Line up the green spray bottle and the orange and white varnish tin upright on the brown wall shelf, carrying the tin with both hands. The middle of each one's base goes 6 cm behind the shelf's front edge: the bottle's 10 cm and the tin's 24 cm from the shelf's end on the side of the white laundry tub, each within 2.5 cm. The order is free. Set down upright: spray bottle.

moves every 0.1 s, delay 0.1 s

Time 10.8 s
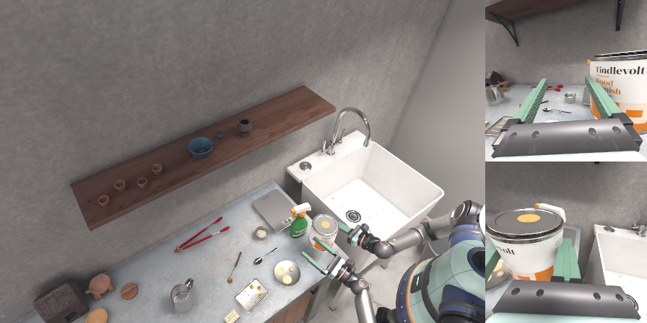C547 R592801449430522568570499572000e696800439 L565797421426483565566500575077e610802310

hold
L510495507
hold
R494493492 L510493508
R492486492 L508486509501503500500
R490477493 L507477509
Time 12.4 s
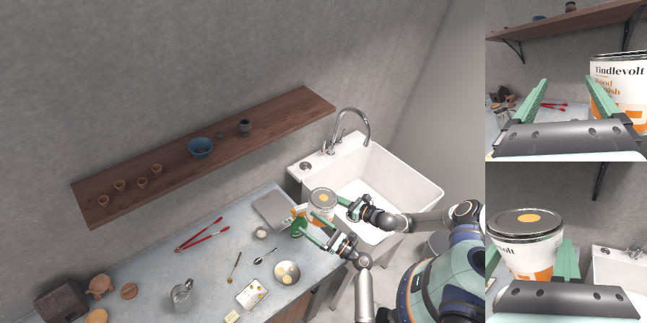C547 R583759454429523566568499573000e670794443 L557755424423484562563500578077e602796321

R486450495500495502500 L501449511
R486449494500495502500 L502449511502503501500
R486449494500495502500 L501449511
R486449495500494502500 L502448510501502500500
R486449494 L502448510
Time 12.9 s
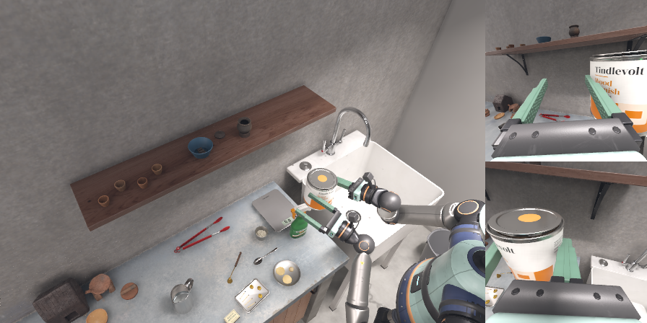C547 R577734456427522565567499575000e650781445 L552730426422484561561500579077e593786332

R486450494501495502500 L502449511502503501500
R486450494501495502500 L501449511502503501500
R486450494 L501449511
R486450494500495501500 L502449511502503501500
R485449495501494501500 L501449511502502501500
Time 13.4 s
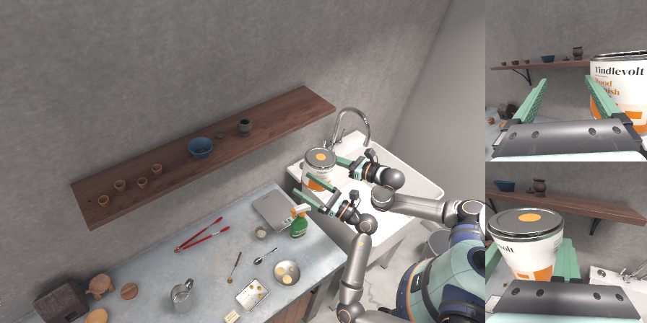C547 R572709459426522564565499576000e636760447 L547705428421484559560501580077e585770344

R483450497 L499449514
R481453500501495502500 L497451517
R477458503 L495457521502502501500
R474464507501495501500 L492463526
R471473512501494501500 L490472531
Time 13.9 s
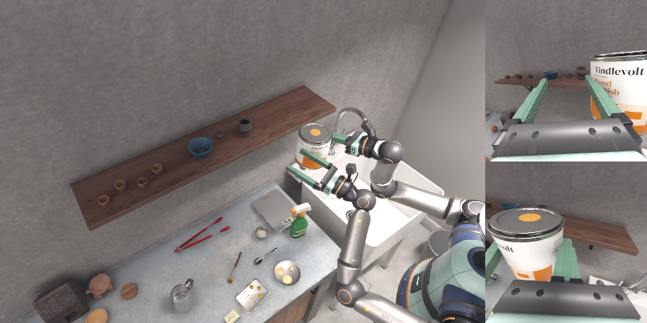C547 R564686465425522562564499577000e630739447 L540683433419484557558500582077e581750352

R470482513 L490480533502503501500
R472490512 L491489532
R473494510501495502500 L493493531502503501500
R475496508 L496495530
R477497507500495502500 L498494528501503501500
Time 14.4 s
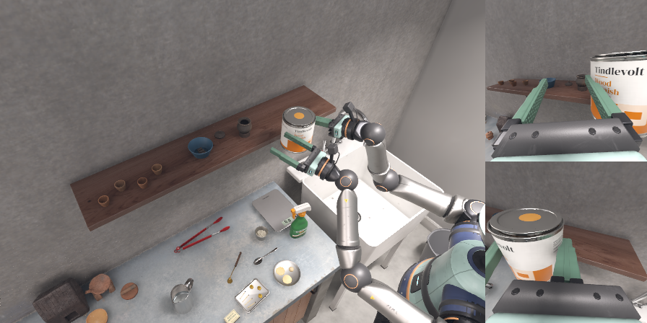C547 R552681478424522561562499578000e630730448 L528678445419484556556500583076e584736358

R479497503 L500494526
R481496500 L502494524
R483496498501495501500 L504494521
R485495496 L506494519502504501500
R487495493 L509493517
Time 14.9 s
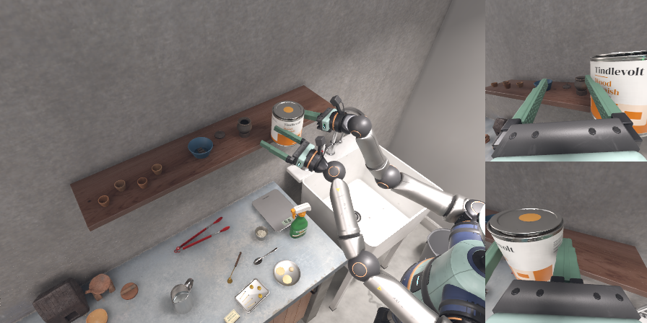C547 R544682486423522560561499579000e631727448 L521679453418484555556501583077e588727362

R489495491 L511493515
hold
hold
hold
R493495486 L514493510
R492497488 L513494512
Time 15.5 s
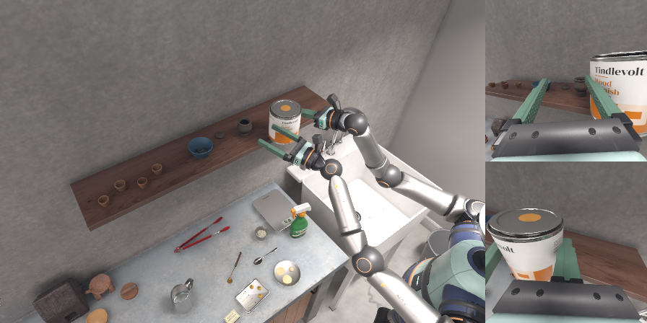C547 R543682488423522560561499579000e631725448 L519679455418484555556500583077e591723363

R491499491 L512496514
R490501493 L512498515
R489502494 L512499516
R489502494 L513499515502503501500
R489502494 L513499515
